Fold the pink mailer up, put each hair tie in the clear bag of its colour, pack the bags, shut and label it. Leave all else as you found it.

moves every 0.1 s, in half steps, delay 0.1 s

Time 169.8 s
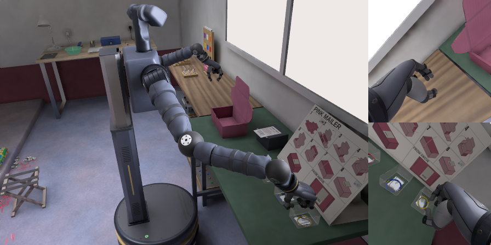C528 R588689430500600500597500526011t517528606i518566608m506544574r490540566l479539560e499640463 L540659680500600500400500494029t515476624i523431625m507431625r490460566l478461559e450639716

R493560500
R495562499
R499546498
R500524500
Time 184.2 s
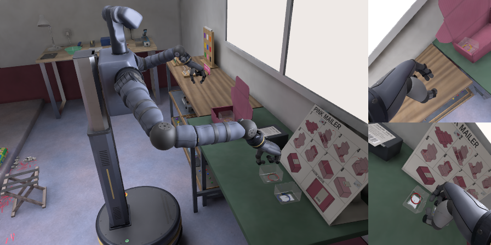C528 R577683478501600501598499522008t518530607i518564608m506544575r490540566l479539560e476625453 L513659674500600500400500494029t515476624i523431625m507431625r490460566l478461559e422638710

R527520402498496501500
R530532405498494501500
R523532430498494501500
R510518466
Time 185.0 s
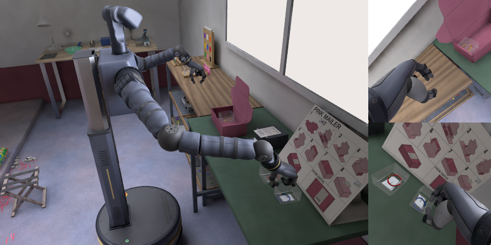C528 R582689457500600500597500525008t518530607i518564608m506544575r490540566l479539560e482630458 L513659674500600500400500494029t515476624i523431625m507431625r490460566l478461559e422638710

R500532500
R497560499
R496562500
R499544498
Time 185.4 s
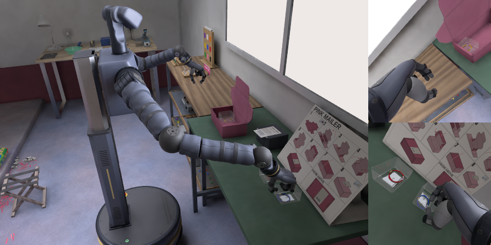C528 R582699457500600500597500526008t518530607i518564608m506544575r490540566l479539560e483634460 L513659674500600500400500494029t515476624i523431625m507431625r490460566l478461559e422638710

R500524500
R500508500
hold
hold
hold
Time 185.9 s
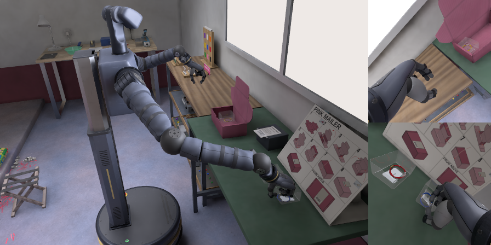C528 R582702457500600500597500525008t518530607i518564608m506544575r490540566l479539560e483636461 L513659674500600500400500494029t515476624i523431625m507431625r490460566l478461559e422638710

hold
Rt500505500i501494500
hold
Ri501494500
Ri500494500
Ri500494500
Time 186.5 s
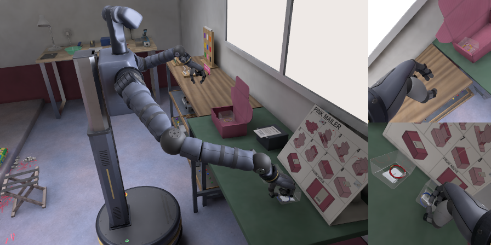C528 R582702457500600500597500525000t518535607i519557609m506544575r490540566l479539560e483636461 L513659674500600500400500494029t515476624i523431625m507431625r490460566l478461559e422638710

Rt500502499i501494499
Rt500503499i501494498
Rt500504500i501495498
R500486500
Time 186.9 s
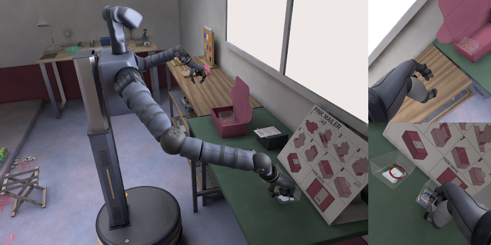C528 R582702457500600500597500525000t518537606i519551608m506544575r490540566l479539560e483636461 L513659674500600500400500494029t515476624i523431625m507431625r490460566l478461559e422638710

R498464501t500504500
R495440508t500500499i500498498e485464474
R488420514t500503498i501496497m500500498r500500499l500500499
R481418527t500506497i501493496m500500497r500500497l500500497
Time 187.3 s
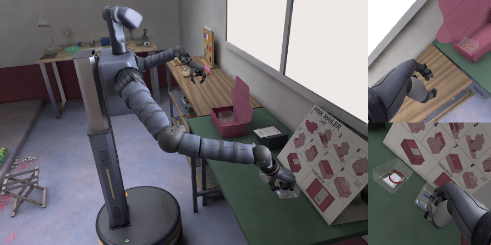C528 R580688460500600499597500525000t518538606i520551608m506544574r490540566l479539559e480629456 L513659674500600500400500494029t515476624i523431625m507431625r490460566l478461559e423639710

R477428544t500507497i501493496m500500497l501500497
R474450562502502499500m500500497r500500497
R474474581m500500497r500500497l501501497
R472492596502502499500m500500497
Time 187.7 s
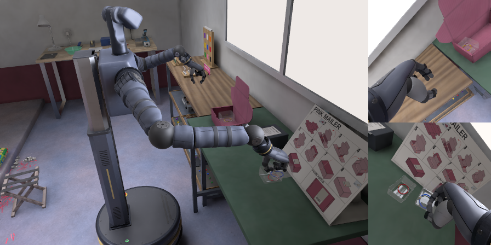C528 R576679472501600500597499524000t517538606i519551608m506544570r490540562l479539556e475622451 L513659674500600500400500494029t515476624i523431625m507431625r490460566l478461559e423639710

R473496603m500500497r500500497
R473498603502502499500m500500497r500501497l500500498
R471500604501504497500m500500497l500500498
R470500602501504497500m500500497r500501497l500500498
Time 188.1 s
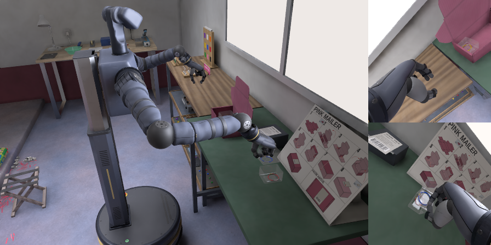C528 R570678495503600500597498523000t517538606i519550608m507544567r490540559l479540553e475623452 L513659674500600500400500494029t515476624i523431625m507431625r490460566l478461559e423639710

R471500604m500500497l500501498
R473500603502502499500m500500497r500501498
R473500603502502499500m500501498e531530528
R471500604502504499500r500501499l500501499
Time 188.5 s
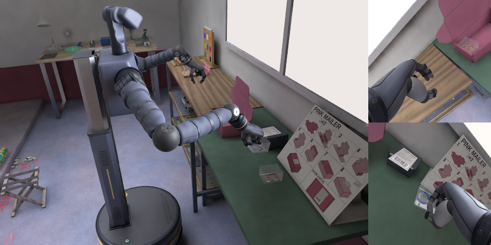C528 R564678517504600500598496521000t517538606i519550608m507544563r490541557l479541551e480629456 L513659674500600500400500494029t515476624i523431625m507431625r490460566l478461559e423638710

R471498604r499502499
R470500602501502497500
R472500601501502497500t502506497
R473498603
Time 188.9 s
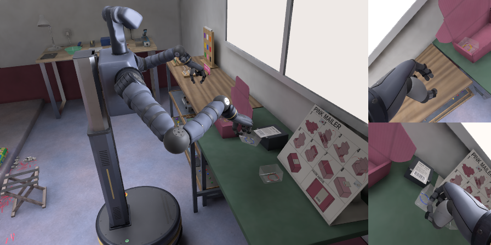C528 R558678540506600501598494518000t516538606i519550608m507545563r490543556l478542551e488639466 L513659674500600500400500494029t515476624i523431625m507431625r490460566l478461559e423638710

R474498604500502500500
R476502603e546534580
R477500602499502503500e545528587
R478500604499502505500e544524593
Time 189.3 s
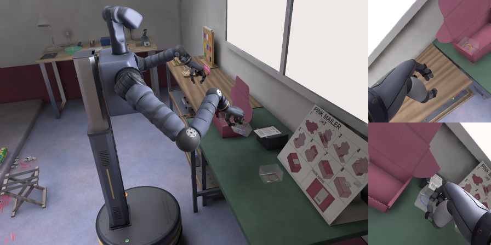C528 R554678563505600501598495517000t517538606i519550608m507545563r490543556l478542550e498647484 L513659674500600500400500494029t515476624i523431625m507431625r490460566l478461559e423638710

R479502606500500507500
R481502605498498508500
R481500605498500508500
R481500605500500507500
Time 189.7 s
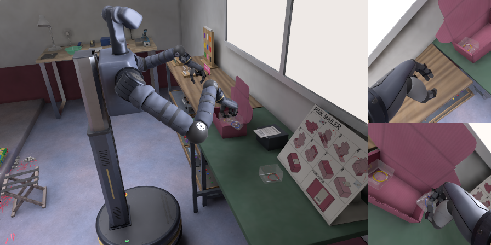C528 R549678586499600500599501517000t517538606i519550608m507545563r490543556l478542550e506651506 L513659674500600500400500494029t515476624i523431625m507431625r490460566l478461559e423638710

R480502603500500507500
R485502579499500505500e511494577
R492500537
hold
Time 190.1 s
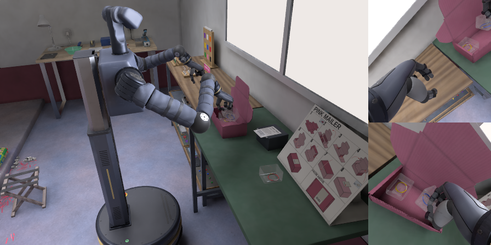C528 R546679603495600499598505517000t516538606i519550608m507545563r490543556l478542550e509650522 L513659674500600500400500494029t515476624i523431625m507431625r490460566l478461559e423638710

R501498497
hold
hold
hold
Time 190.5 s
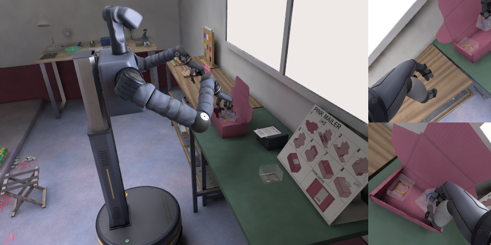C528 R547678602495600499598505517000t516538606i519550608m507545563r490543556l478542550e509650522 L513659674500600500400500494029t515476624i523431625m507431625r490460566l478461559e423638710

hold
hold
hold
hold
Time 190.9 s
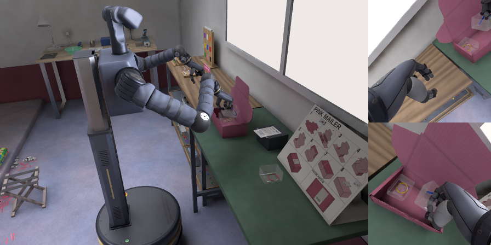C528 R547678602495600499598505517000t516538606i519550608m507545563r490543556l478542550e509650522 L513659674500600500400500494029t515476624i523431625m507431625r490460566l478461559e422638710

hold
hold
hold
R501528509499500510500
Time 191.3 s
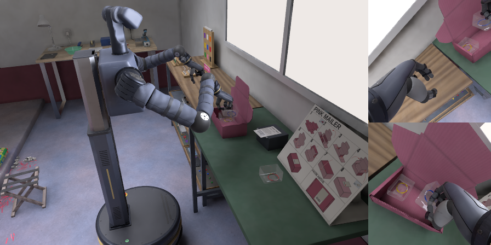C528 R547678602495600499598505517000t516538606i519550608m507545563r490543556l478542550e509650522 L513659674500600500400500494029t515476624i523431625m507431625r490460566l478461559e422638710

R503554517497500518500
R504566514497500518500
R505566509497500514500
R505560504499500510500
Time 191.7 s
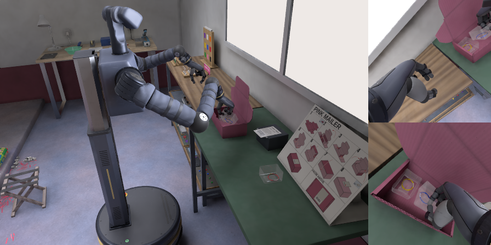C528 R547692605483598497597518517000t516538606i519550608m507545563r490543556l478542550e507654526 L513659674500600500400500494029t515476624i523431625m507431625r490460566l478461559e422638710

R503548505500500507500
R502540511
R501530513
R500516507
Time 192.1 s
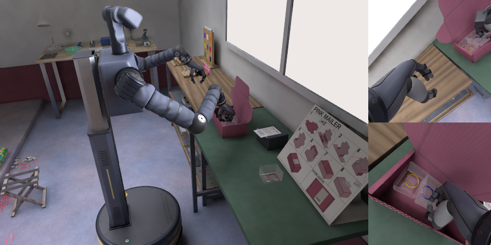C528 R548701607479598496596521517000t516538606i519550608m507545563r490543556l478542550e505656529 L513659674500600500400500494029t515476624i523431625m507431625r490460566l478461559e423638710

hold
hold
hold
hold
Rt502503499i501498497m500500502r500499502l500499501
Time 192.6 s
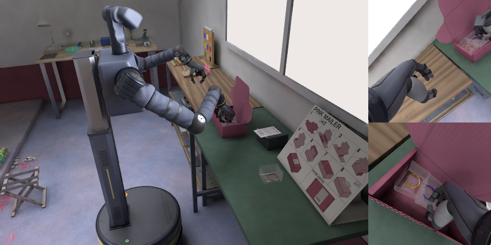C528 R547701607479598497596521517000t516538606i519550608m507545563r490543556l478542550e505656529 L513659674500600500400500494029t515476624i523431625m507431625r490460566l478461559e423638710

Rt501497500i499507499m500499504r500498506l501499503
Rt501492502i498513500m500499509r500499506l501498507
Rt501491502i498513500r500498508l501499505
Rt500494501i499508500l500499503
Ri500502500m499500504l500500502
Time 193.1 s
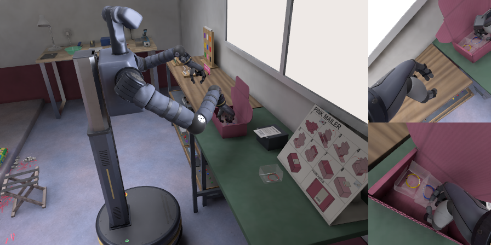C528 R547701607480598497596521517007t517531607i518563608m507544571r490540564l479540557e505656529 L513659674500600500400500494029t515476624i523431625m507431625r490460566l478461559e422638710

R500502500m499500506
R500496500m499500506l500500502
R500464500
R500430500e521472499
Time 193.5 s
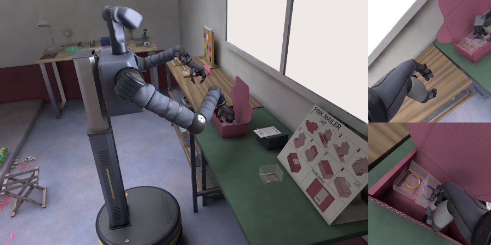C528 R547700607479598496596521517009t517530607i518564608m506543576r490540566l478539558e505655529 L513659674500600500400500494029t515476624i523431625m507431625r490460566l478461559e422638710

R502414499m501500500l501500501e525464499
R500416493499500498500m501500498
R504428472502500492500
R508444446502500485500m500500498
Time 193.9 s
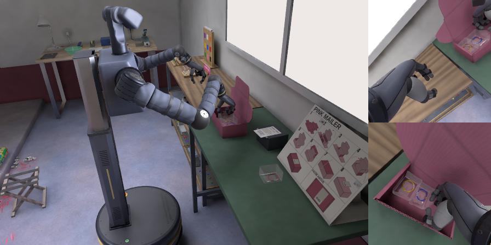C528 R548682606481598497597519517008t517530607i518564608m506544576r490540566l479539559e510649527 L513659674500600500400500494029t515476624i523431625m507431625r490460566l478461559e423638710

R513464420505500481500
R518486405505500481500
R522506401502500485500e480502397
R524516400502500487500e474498399
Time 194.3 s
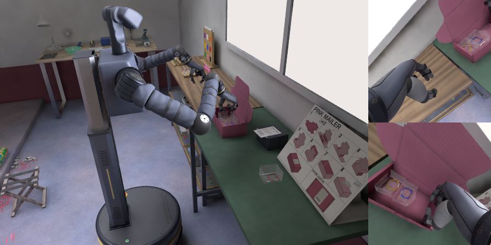C528 R551676589495600500598505517008t517530607i518564608m506544575r490540566l479539559e507650507 L513659674500600500400500494029t515476624i523431625m507431625r490460566l478461559e422638710

R524520400501500490500e468498400
R524520400502500492500e464494405
R526518400502500492500e460486410
R526516400500500493500
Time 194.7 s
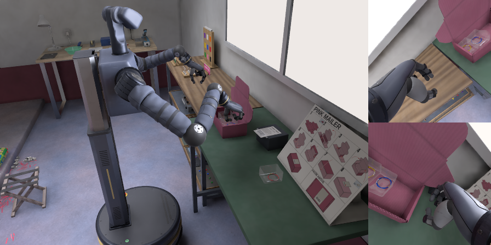C528 R556680566503600501599497517008t517530607i518564608m506544575r490540566l479539559e499648486 L513659674500600500400500494029t515476624i523431625m507431625r490460566l478461559e422638710

R525512398
R525508398500498500500
R526504400
R526502400499498503500
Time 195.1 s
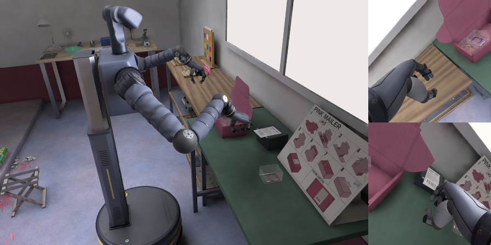C528 R562683544505600501598495518008t517530607i518564608m506544575r490540566l479539559e490642470 L513659674500600500400500494029t515476624i523431625m507431625r490460566l478461559e422638710

R527500397499496503500
R527500397499496503500
R525502398500498504500
R527500397500498504500
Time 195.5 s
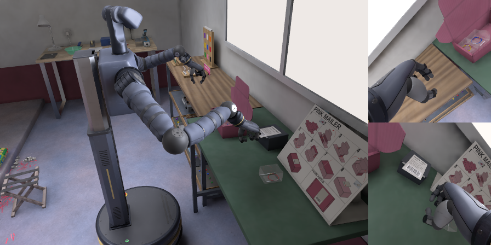C528 R567683522503600501598497520008t517530607i518564608m506544575r490540566l479539559e482634460 L513659674500600500400500494029t515476624i523431625m507431625r490460566l478461559e422638710

R528502399498498504500
R527510402499496503500
R528526406498494501500e490482487
R525538417498494501500
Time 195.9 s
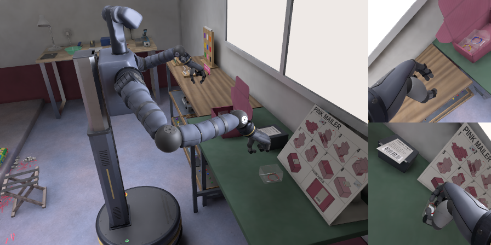C528 R573685500500600501597500523008t517530607i518564608m506544575r490540566l479539559e479628455 L513659674500600500400500494029t515476624i523431625m507431625r490460566l478461559e422638710

R517528450500496500500
hold
hold
hold
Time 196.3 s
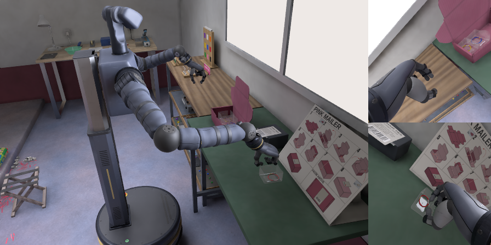C528 R576689491500600500597500525008t517530607i518564608m506544575r490540566l479539560e479629455 L513659674500600500400500494029t515476624i523431625m507431625r490460566l478461559e422638710

hold
hold
R496532500
R493560500
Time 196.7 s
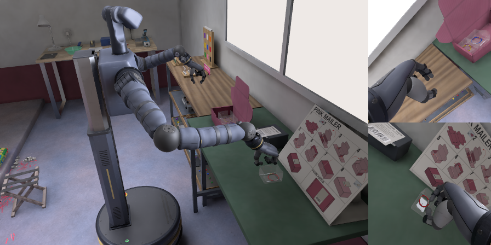C528 R575690491500600500597500525008t517530607i518564608m506544575r490540566l479539560e479629456 L513659674500600500400500494029t515476624i523431625m507431625r490460566l478461559e422638710

R495562499
R498546497
R500524500
R500508500
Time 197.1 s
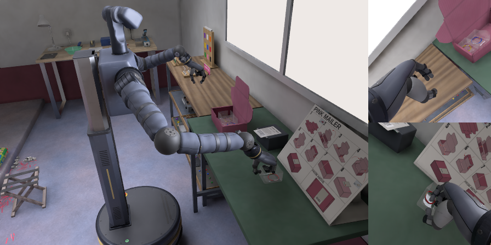C528 R574702491500600500597500525008t517530607i518564608m506544575r490540566l479539560e479633457 L513659674500600500400500494029t515476624i523431625m507431625r490460566l478461559e422638710

hold
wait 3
Rt500505500i500495500
hold
Ri500495500
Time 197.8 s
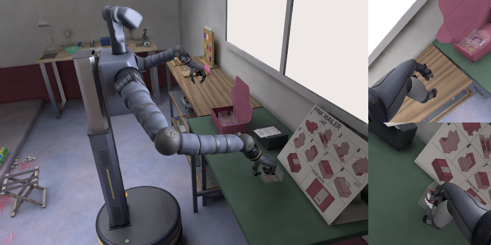C528 R574702491500600500597500525005t517532607i518561608m506544575r490540566l479539560e479633457 L513659674500600500400500494029t515476624i523431625m507431625r490460566l478461559e422638710

Ri500495500
Rt500501500i501495500
Rt500502500i501495500
Rt500503500i501495500
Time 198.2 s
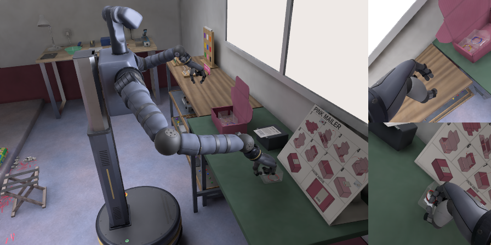C528 R574702491500600500597500525000t517535607i519556608m506543575r490540566l479539560e479633457 L513659674500600500400500494029t515476624i523431625m507431625r490460566l478461559e422638710

Rt500503499i500495499
Rt500503500i500495499
Rt500504500i500495499
Rt500505500
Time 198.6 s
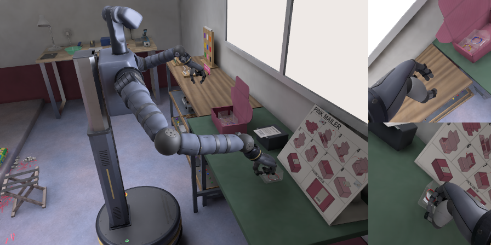C528 R574702491500600500597500525000t517537607i519551608m506543575r490540566l479539560e479633457 L513659674500600500400500494029t515476624i523431625m507431625r490460566l478461559e422638710

Rt500501499i500498499
Rt501504497i501495496m500500499r500501499l500500499
Rt501507496i502493495m500500497r500500497l500500497
Rt501509496i502492495
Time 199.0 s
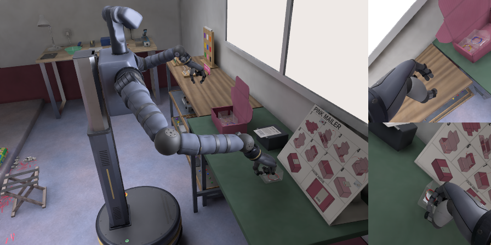C528 R574702491500600500597500525000t518538607i520551608m506544574r490540565l479540558e479633457 L513659674500600500400500494029t515476624i523431625m507431625r490460566l478461559e422638710

Rt501508496m500500497r500500497
R498486501m500500497r500500497l501501498
R498464501m500500497l501501498
R494438506m500500497r500500497l501501498
